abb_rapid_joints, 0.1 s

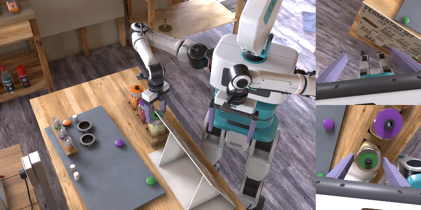R joints 66 100 -61 142 -84 90 152, 253 -359 137, 0 0 -100, -94 33 0, 86. L joints 128 9 -97 71 -54 102 -117, 440 18 375, 0 0 -100, 0 -100 0, 128. Torso joints 406. Base. Camera 1362 165 1374, -66 -30 -69, -41 91 -1
T_ROB_R: MoveAbsJ [65.6,100.1,-60.9,142.3,-83.6,89.8,152.4], vmax, fine, tool0;
T_ROB_R: g_MoveTo 85.5;
T_ROB_L: MoveAbsJ [128.4,9.0,-97.0,70.7,-53.8,101.8,-116.8], vmax, fine, tool0;
T_ROB_L: g_MoveTo 128.0;
Set_torso [406.0];
Set_base [0.0,0.0,0.0];

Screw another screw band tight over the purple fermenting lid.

T_ROB_R: MoveAbsJ [66.7,99.9,-59.1,142.0,-81.4,91.8,152.4], vmax, fine, tool0;
